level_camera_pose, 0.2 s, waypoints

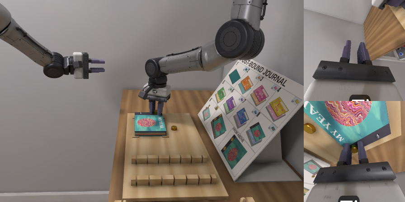R 30 403 895, 0 100 0, -94 0 34, 20. L -192 247 959, 94 6 32, -3 99 -10, 21. Base. Camera 452, 1 38 93, 100 -3 0
R507601474500600500406500534020 L452562490594506532497599490021 B500500500

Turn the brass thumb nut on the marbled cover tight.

R508601474500600500434500575013
